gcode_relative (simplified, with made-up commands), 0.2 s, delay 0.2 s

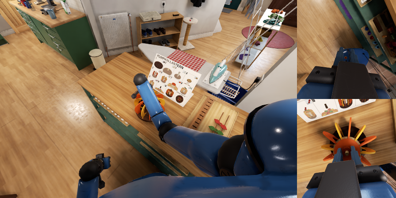R 627 -195 1046, 16 -30 -94, -88 -47 0, 29. L 322 172 948, 37 -7 -93, -18 -98 0, 22. Base. Camera 101 -22 1741, 57 -18 -80, -30 -95 0

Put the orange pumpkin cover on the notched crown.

T1 G91 G1 X0.2 Y-0.1 Z-0.4 A-0.2 B0.0 C0.0 S53.6
